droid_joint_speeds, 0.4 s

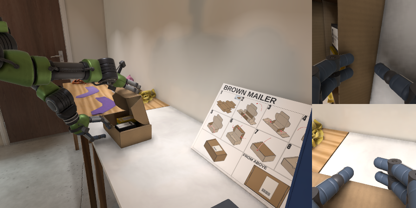R joints -18 -6 89 65 -46 33, 557 8 1000, 82 28 -51, 32 -95 0, 29, tips 0 -24 146, 12 22 147, -12 23 147. L joints -52 -7 69 -21 -51 65, 407 6 826, 87 1 -50, -50 -1 -87, 29, tips 0 24 145, 12 -23 146, -12 -22 146. Torso joints 830. Base. Camera 195 -787 1222, 49 81 -32, 85 -52 -1

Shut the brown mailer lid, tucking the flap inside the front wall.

[-0.03, -0.14, 0.07, -0.21, -0.08, 0.31, 0.76, 0.000, -0.003, 0.001, 0.000, 0.000, 0.000, 0.000, 0.000, 0.000, -0.05, -0.42, 0.76, 0.07, -0.34, -0.09, 0.77, 0.000, 0.000, 0.000, 0.000, 0.000, 0.000, 0.000, 0.000, 0.000, 0.000, 0.000, 0.000, 0.000]
